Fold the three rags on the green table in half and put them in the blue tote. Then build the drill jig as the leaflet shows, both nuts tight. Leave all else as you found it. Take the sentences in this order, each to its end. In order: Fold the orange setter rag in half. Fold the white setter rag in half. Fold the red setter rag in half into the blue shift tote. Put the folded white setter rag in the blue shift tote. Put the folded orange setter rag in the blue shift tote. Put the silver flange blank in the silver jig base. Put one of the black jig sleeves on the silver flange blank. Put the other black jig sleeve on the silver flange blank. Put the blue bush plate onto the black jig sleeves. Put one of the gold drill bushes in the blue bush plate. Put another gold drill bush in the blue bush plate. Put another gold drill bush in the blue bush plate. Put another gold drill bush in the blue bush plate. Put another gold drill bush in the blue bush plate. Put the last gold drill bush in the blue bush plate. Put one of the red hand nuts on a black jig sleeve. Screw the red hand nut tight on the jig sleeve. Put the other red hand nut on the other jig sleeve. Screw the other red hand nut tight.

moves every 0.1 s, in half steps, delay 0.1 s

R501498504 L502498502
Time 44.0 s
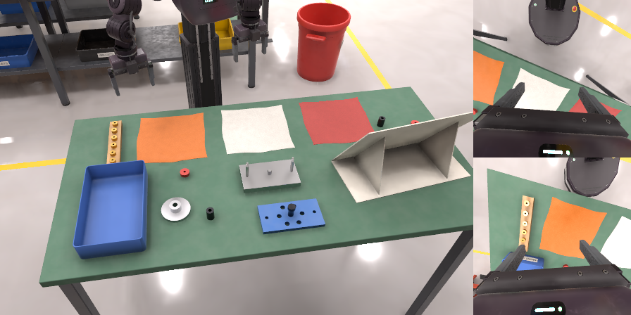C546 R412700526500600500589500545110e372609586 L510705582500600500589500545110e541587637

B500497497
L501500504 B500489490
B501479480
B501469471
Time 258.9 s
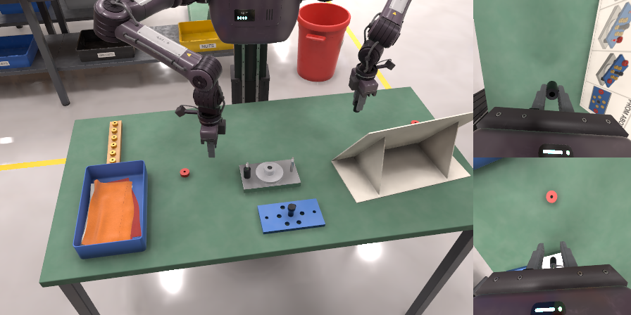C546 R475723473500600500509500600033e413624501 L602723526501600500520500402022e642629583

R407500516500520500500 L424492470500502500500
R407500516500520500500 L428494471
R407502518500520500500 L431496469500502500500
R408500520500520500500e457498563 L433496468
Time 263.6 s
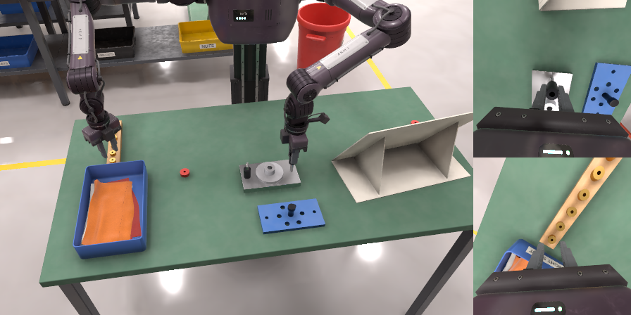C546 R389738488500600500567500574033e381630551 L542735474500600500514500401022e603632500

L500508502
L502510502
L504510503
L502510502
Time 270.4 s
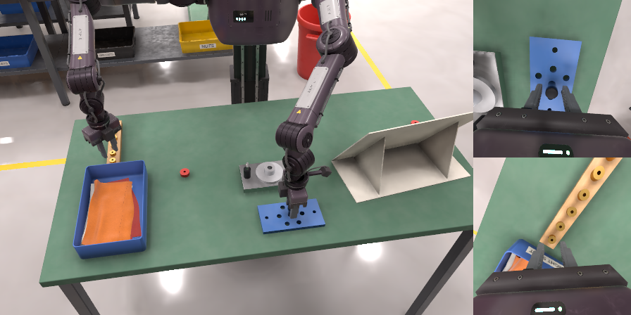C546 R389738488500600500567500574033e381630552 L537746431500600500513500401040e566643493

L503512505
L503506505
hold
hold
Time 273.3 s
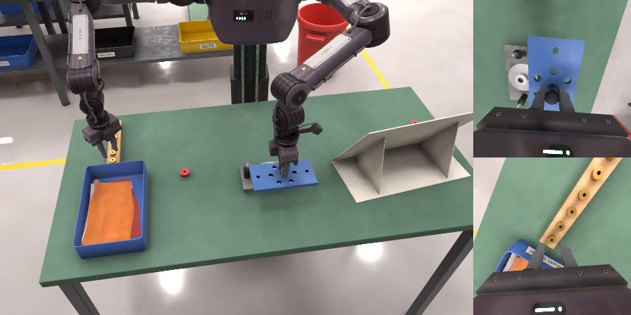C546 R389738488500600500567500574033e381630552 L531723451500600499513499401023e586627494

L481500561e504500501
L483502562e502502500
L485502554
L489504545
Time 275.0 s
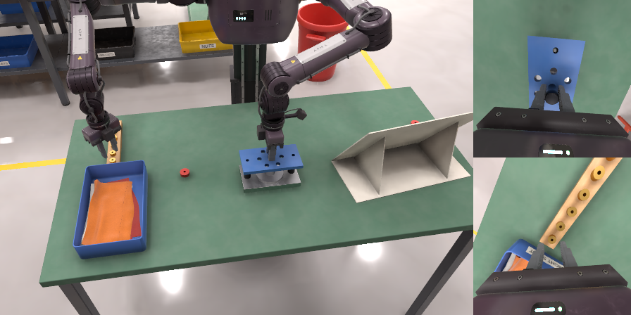C546 R389738488500600500567500574033e381630552 L524728472500600500513500401023e588630494

L504504503
L504502503
L502502502
L501504504
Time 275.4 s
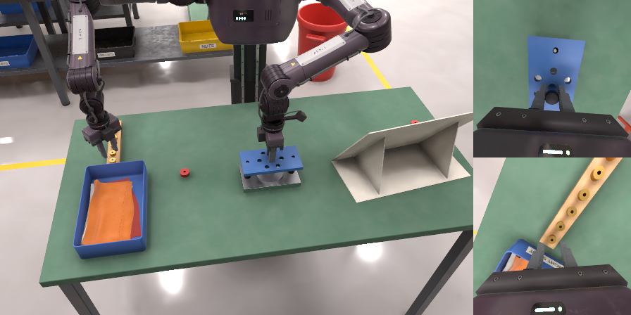C546 R389738488500600500567500574033e381630552 L524730472500600500513500401023e588631494

L501504504
L502504502
L502502500
L504502503
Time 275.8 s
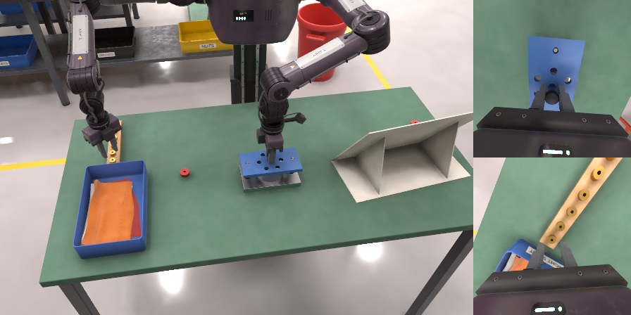C546 R389738488500600500567500574033e381630552 L523732472500600500513500401023e588633494

L504504503
L504504503
L502504502
L502504502
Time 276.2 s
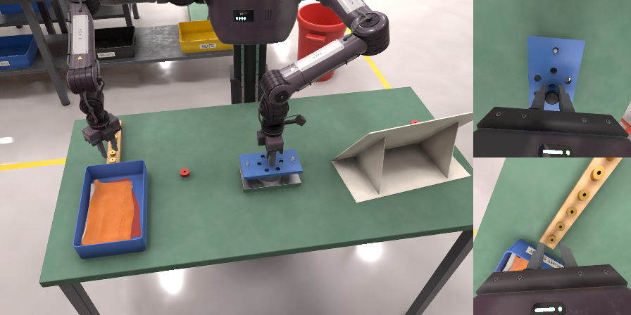C546 R389738488500600500567500574033e381630552 L524734472500600500513500401023e588634494

L502502502
L502502502
hold
L502494502
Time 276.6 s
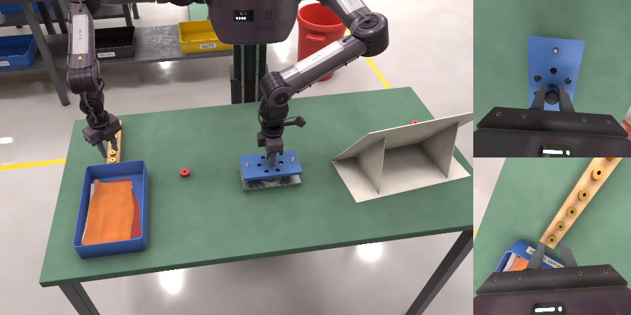C546 R389738488500600500567500574033e381630551 L524735472500600500513500401023e587634494

hold
hold
hold
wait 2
L502498502500500500522
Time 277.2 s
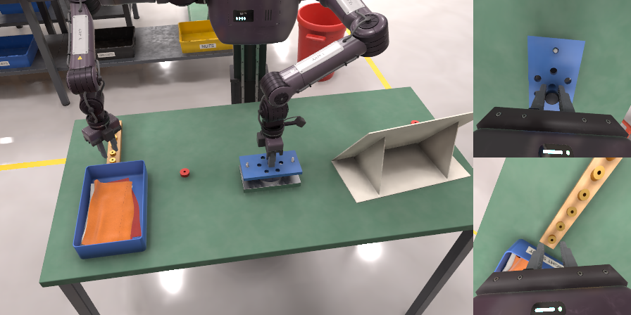C546 R389738488500600500567500574033e381630552 L524735472500600500513500401023e587634494

hold
hold
hold
hold
hold
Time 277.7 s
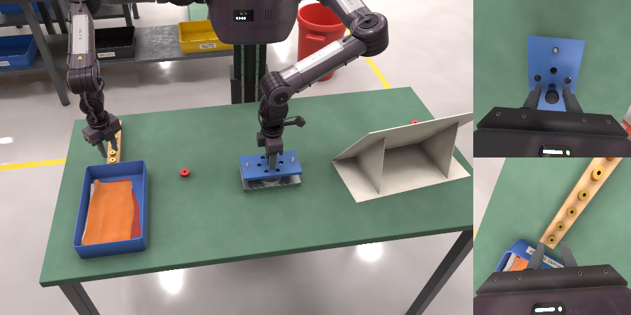C546 R389738488500600500567500574033e381630551 L524735472500600500513500401045e587634494

hold
L504488503
L503474505
L503458505
L506444509
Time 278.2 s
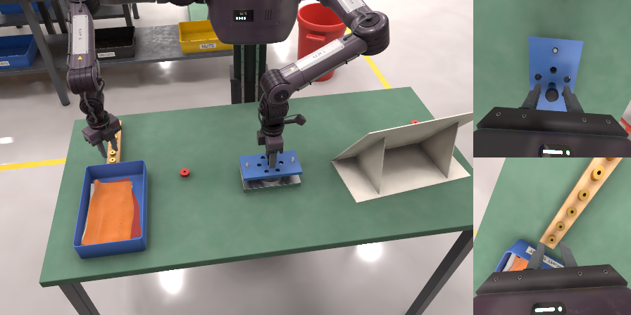C546 R389738488500600500567500574033e381630551 L524732472500600500513500401045e588633494

L521442525500498500500e523450507
L541454547e540450514
Re502500492 L557470563500498500500e559472522
L565486571500498500500e566490528
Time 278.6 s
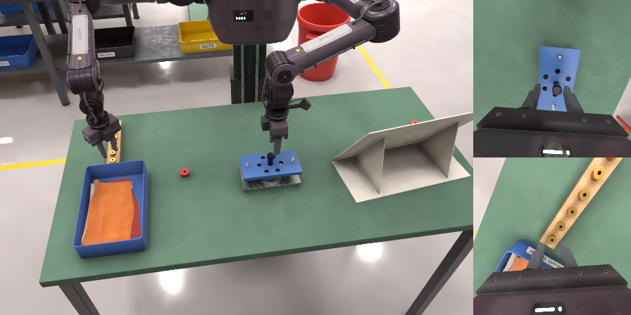C546 R389738488500600500567500574033e381630552 L528721477500600500514500401045e594624496

L569496571500498500500
L569502569
L570500565500498500500
L573502564500496500500
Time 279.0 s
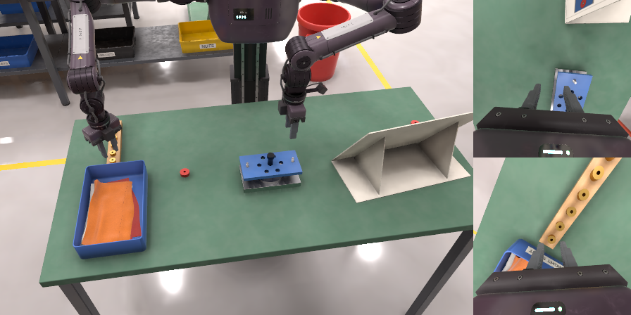C546 R389738488500600500567500574033e382629551 L542719493500600499515499401045e610623504

L577502561502496500500
L580502557
L583504554500498500500
L584504550500496500500
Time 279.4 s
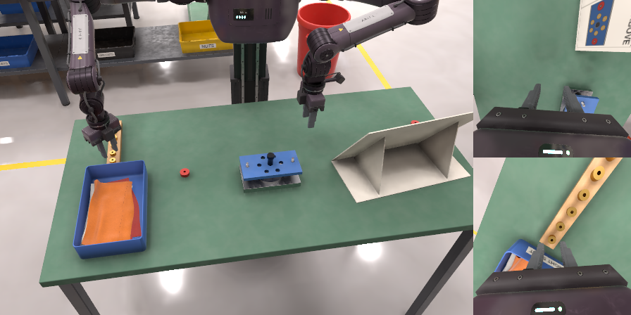C546 R389738488500600500567500574033e382629551 L559720506500600500518500402045e627624519

L585504546
L587504544500498498500
L588504540500496498500
L590506539
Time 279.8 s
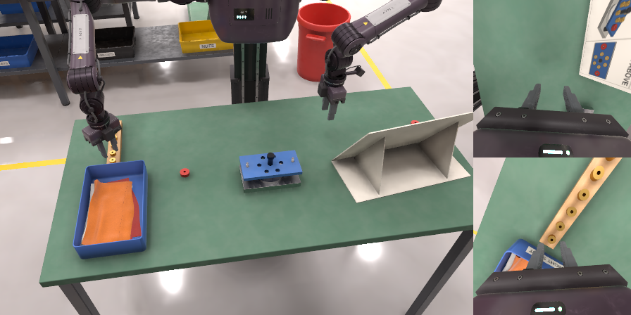C546 R389738488500600500567500574033e382629551 L577721516500600499520500402045e640627545

L591506533500496500500e510522641
L592506531500496500500
L592504527500496500500
L593504525500496500500e482486586
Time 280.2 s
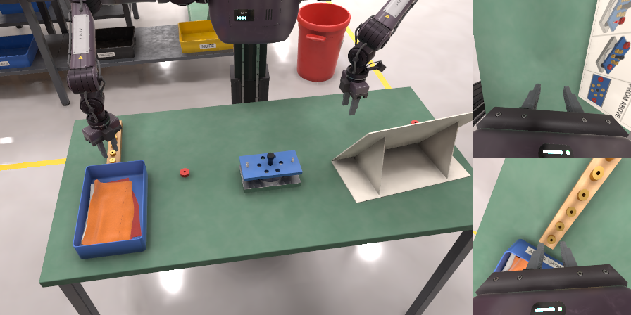C546 R389738488500600500567500574033e382630551 L597722523499600500523500403045e642631577

L593506523500496498500e483476564
L596506520500496498500e484474546
L595506515e486478536
L594506517500496500500e488488530
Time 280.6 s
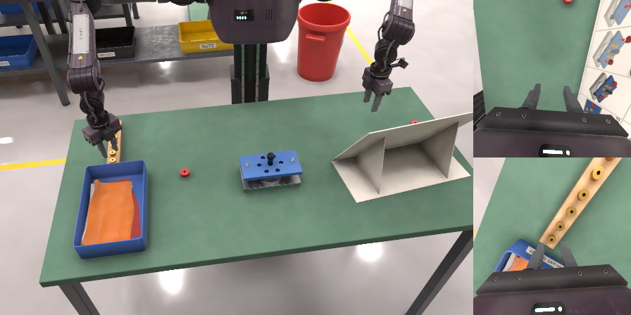C546 R389738488500600500567500574033e382630551 L618723528500600500526500403045e638627593

R502502502 L594504517e491494523
R500506502 L595504515498496500500e493496513
R500512502 L593508515498496498500e497496505
R500518502 L592510517500496498500e501504494
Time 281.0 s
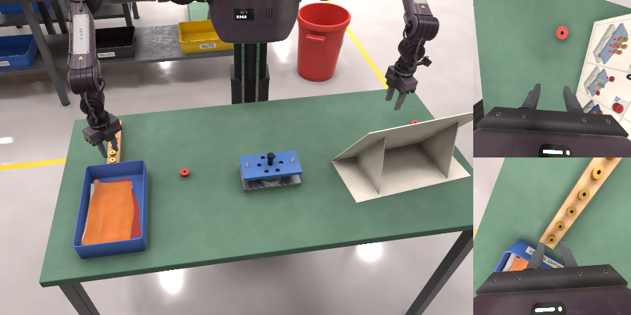C546 R389739488500600500567500574033e382630550 L639725532499600500528500404045e636625599

R500522502e503500484 L593510515
R500526502e504498482 L589518514500498500500e510500480
R500526502 L567534510
R500522502 L540548506
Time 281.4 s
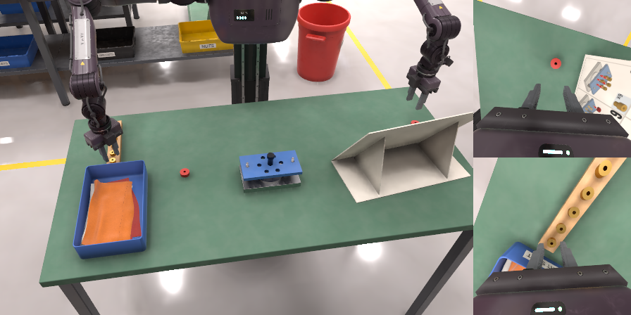C546 R389744488500600500567500574033e382631548 L659728535499600500530500405045e637625597

R500516502 L517546506
R499512504 L504534503
L498518502
hold
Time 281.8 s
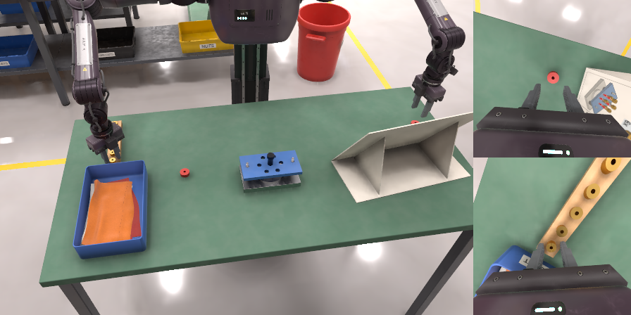C546 R389748488500600500567500574033e383632546 L665737535499600500530500405045e639626591

hold
hold
R500500502
hold
L496500499
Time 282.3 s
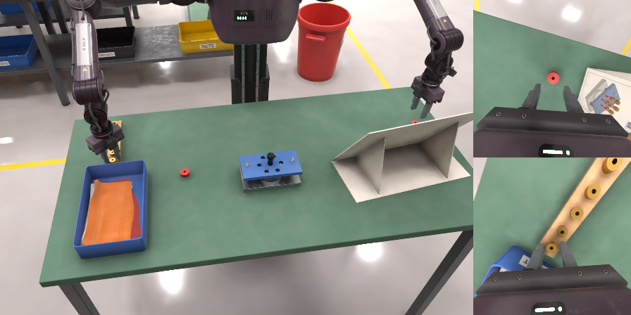C546 R389748488500600500567500574033e383632546 L665738535500600500530500405045e639626591

hold
hold
R500498502500500500468
hold
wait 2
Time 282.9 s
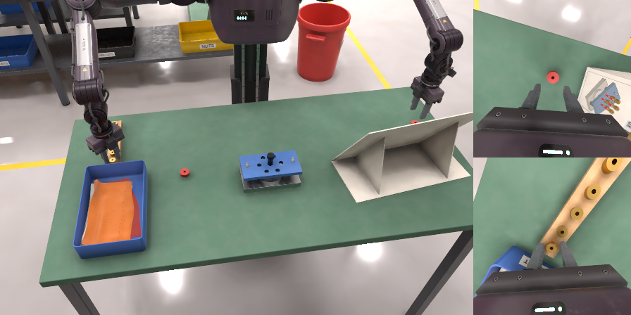C546 R389748488500600500567500574033e383632546 L664738535500600500530500405045e639626591

hold
hold
R500500502
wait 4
R498502502
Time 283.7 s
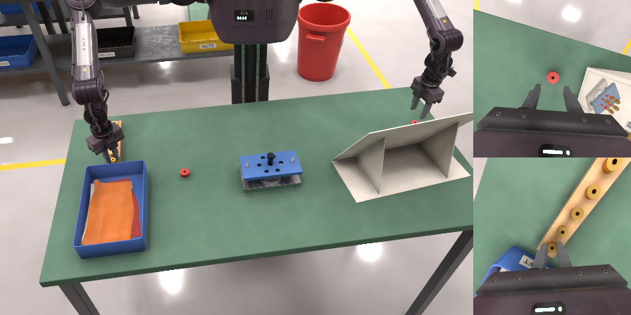C546 R389748488500600500567500574020e383632546 L664738535500600500530500405045e639626591

hold
hold
R498488502
R498472502
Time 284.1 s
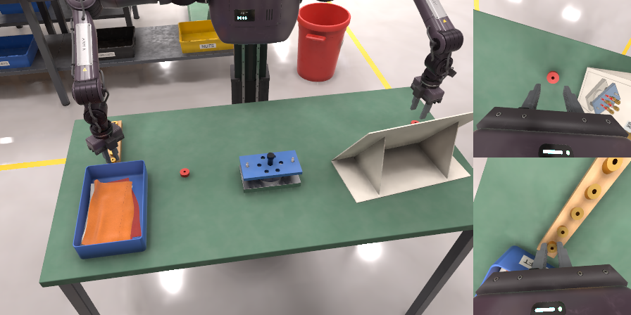C546 R389748488500600500567500574019e383632545 L664738535500600500530500405045e639626591

R500452502
R502436502
R516422499500500502500
R535422497
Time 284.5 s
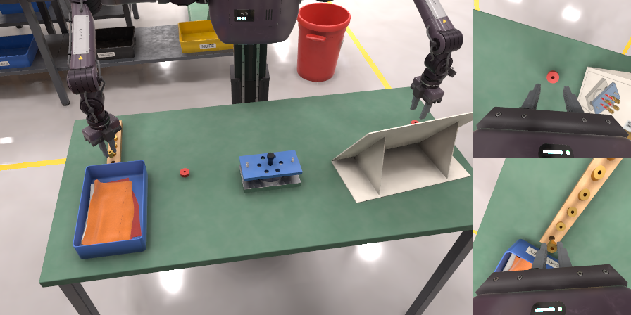C546 R390736488500600500567500574019e382630551 L664738535500600500530500405045e639626591

R561438490500500500500
R582458486
R595472483
R597480483
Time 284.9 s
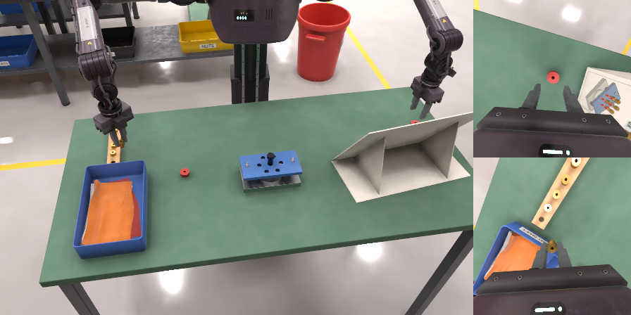C546 R404724486499600500567501574019e381629552 L664738535500600500530500405045e639626591

R597484485
R597486485
R597490485e524492431
R599492486e530488422 Le500504502
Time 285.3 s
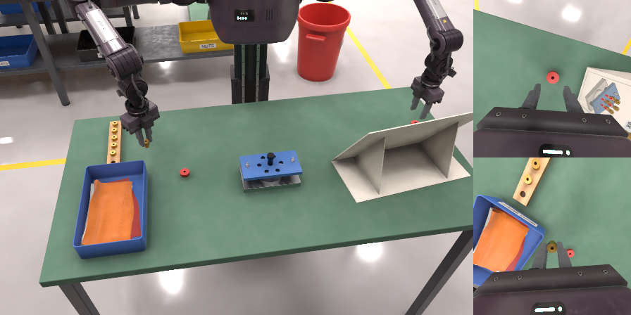C546 R426721482499600500567501574019e384628540 L664738535500600500530500405045e639626591

R599494486
R597494485
R597494483
R597496485e561496423
